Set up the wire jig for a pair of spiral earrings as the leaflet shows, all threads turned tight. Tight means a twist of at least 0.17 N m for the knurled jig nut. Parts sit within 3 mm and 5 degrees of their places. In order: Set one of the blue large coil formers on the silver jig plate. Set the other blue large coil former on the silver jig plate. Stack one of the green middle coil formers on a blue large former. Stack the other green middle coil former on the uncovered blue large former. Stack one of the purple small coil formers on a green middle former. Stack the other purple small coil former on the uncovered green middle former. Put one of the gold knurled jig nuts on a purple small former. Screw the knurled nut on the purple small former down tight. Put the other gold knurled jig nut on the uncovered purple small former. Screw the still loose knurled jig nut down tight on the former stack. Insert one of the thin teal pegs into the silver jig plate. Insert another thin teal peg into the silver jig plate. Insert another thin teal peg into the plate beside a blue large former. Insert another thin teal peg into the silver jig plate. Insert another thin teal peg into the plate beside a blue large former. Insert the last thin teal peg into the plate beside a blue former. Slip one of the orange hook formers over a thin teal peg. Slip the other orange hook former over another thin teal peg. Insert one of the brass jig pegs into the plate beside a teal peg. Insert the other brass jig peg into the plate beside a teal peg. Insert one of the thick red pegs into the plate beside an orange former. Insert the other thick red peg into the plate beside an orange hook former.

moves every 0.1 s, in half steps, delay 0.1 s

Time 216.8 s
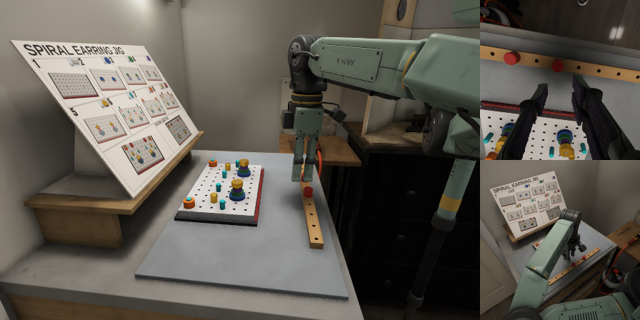C523 R536566387499600500499499400035e574514306

R525528505500520497500
R510520502502512499500
R504510502
hold
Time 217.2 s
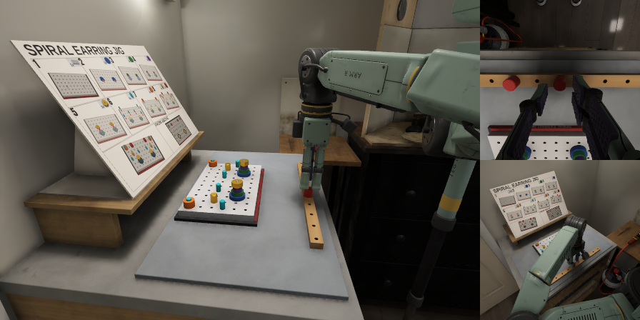C523 R541571388500600500486500401035e575517304

hold
hold
R500520500
R500540500
R500536500
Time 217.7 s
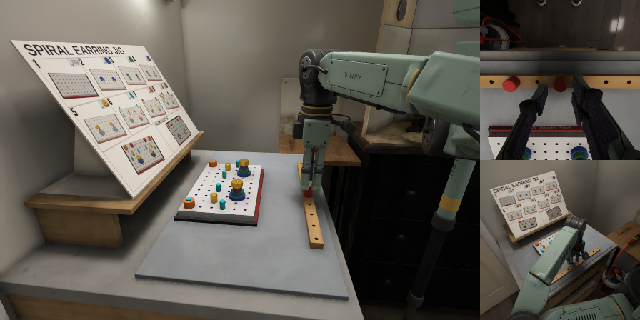C523 R541574388500600500486500401035e574519304

R500520500
R500508500
hold
hold
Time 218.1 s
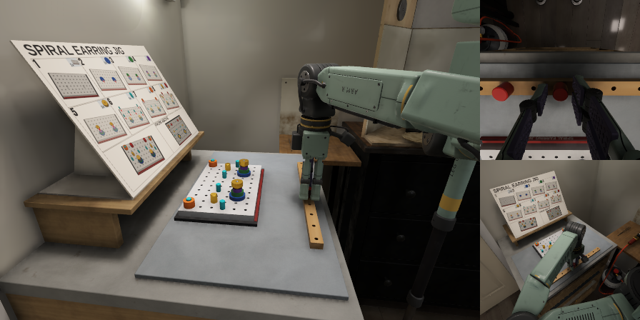C523 R541578388500600500486500401035e574521303

R500500500500500500465
hold
hold
hold
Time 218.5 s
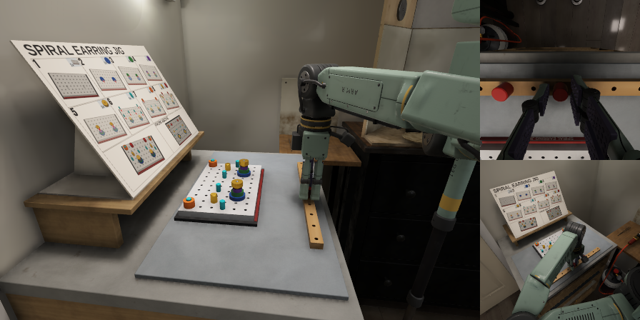C523 R541578388500600500486500401027e574521303

hold
hold
hold
hold
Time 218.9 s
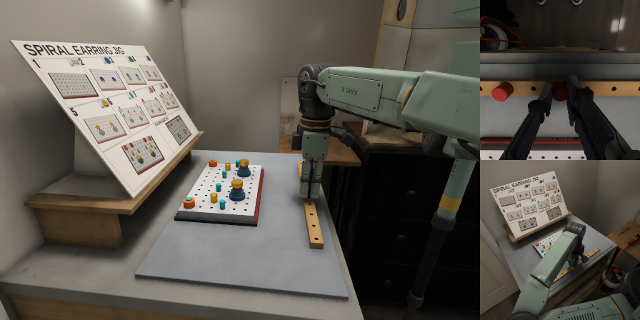C523 R541578388500600500486500401019e574521303

hold
hold
R500476500
R494452500
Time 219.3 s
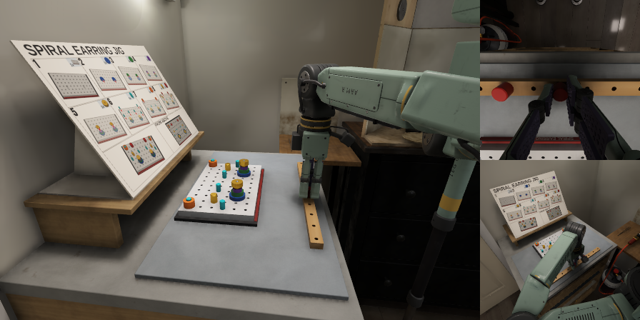C523 R541578388500600500486500401019e574521303

R470440499
R442442499
R418450499
R404464497e459484532
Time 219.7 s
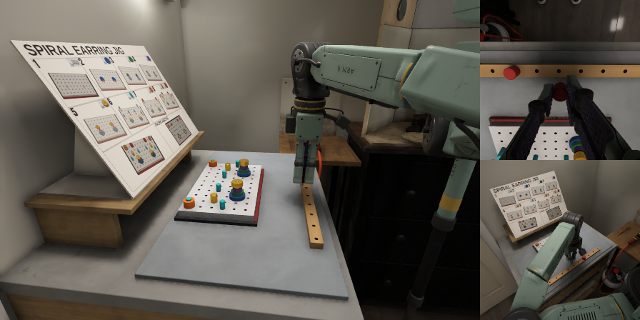C523 R533565388500600501486501401019e570516307

R398476497e457486533
R394482498
R394488498
R394494495
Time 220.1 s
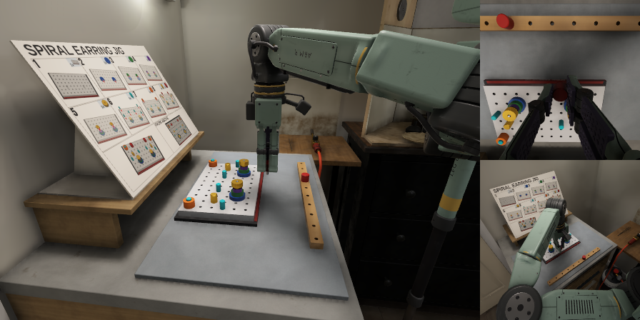C523 R513560387501600501486501401019e562514313

R391498495
R392506496
R397516498
R402528499
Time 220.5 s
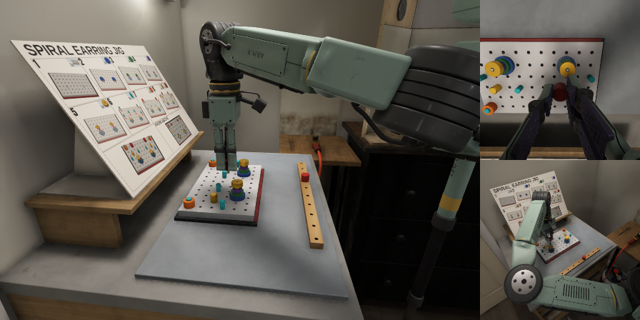C523 R488560386501600500486501401019e549516325

R428540498
R453548497
R479544500
R493536501
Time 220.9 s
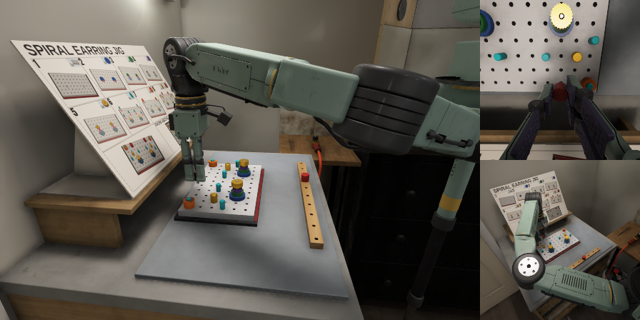C523 R475567386501600500486500401019e544520330

R500520500
hold
hold
hold
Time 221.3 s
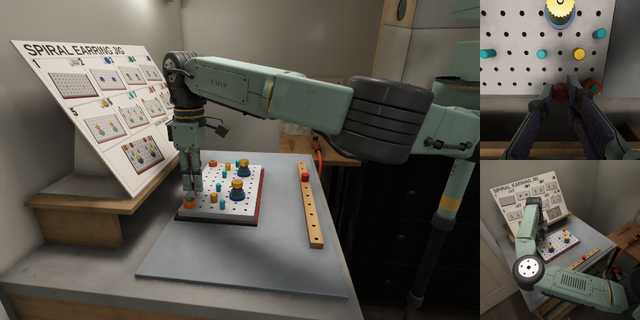C523 R474572386500600500486500401019e543522329

R500502500
R500506500
R500510500
R500512500
R500512500
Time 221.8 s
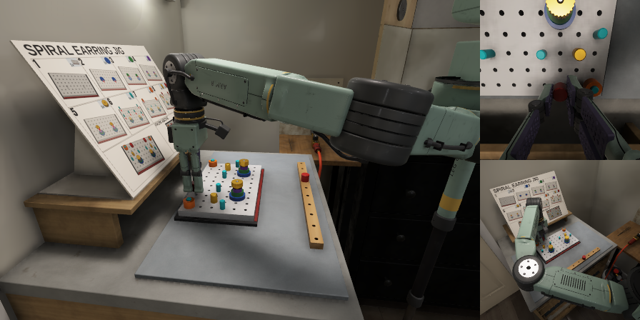C523 R474573386500600500486500401019e543523329

R500512500
R500512500
R500510500
hold
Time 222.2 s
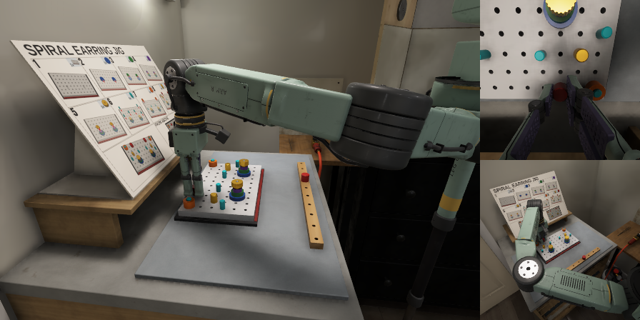C523 R474575386500600500486500401019e543524329

R500502500
hold
hold
R500502500500500500511
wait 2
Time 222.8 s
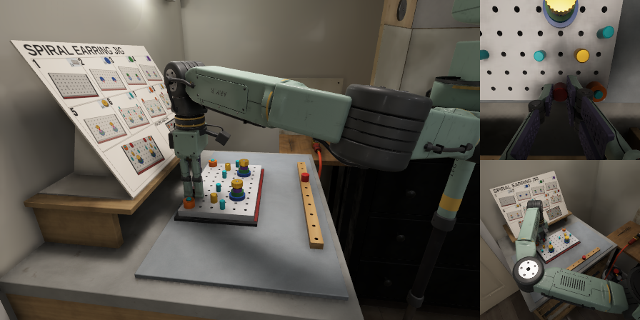C523 R474576386500600500486500401021e543524329

hold
hold
hold
R500486500
